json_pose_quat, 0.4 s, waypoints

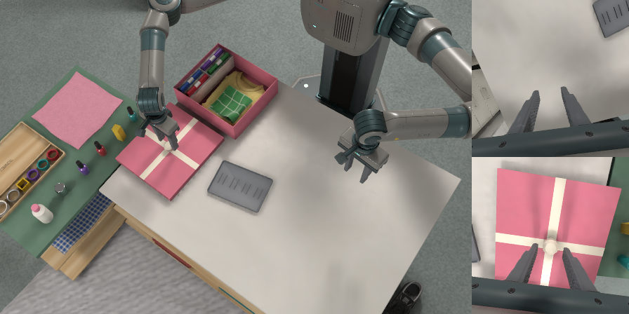R 738 -265 60, 0 0 -100, -4 -100 0, 53. L 558 339 212, 0 0 -100, -15 -99 0, 46. Base. Camera 1190 505 1527, -32 -33 -89, -59 80 -8
{"right": {"position": [0.738, -0.265, 0.060], "rotation": [0.001, 1.000, -0.019, -0.002], "gripper": 0.053}, "left": {"position": [0.558, 0.339, 0.212], "rotation": [0.002, -0.997, 0.075, 0.001], "gripper": 0.046}, "base": [0.000, 0.000, 0.000]}

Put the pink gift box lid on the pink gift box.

{"right": {"position": [0.741, -0.266, 0.036], "rotation": [0.000, 1.000, -0.019, -0.002], "gripper": 0.050}, "left": {"position": [0.558, 0.338, 0.212]}}
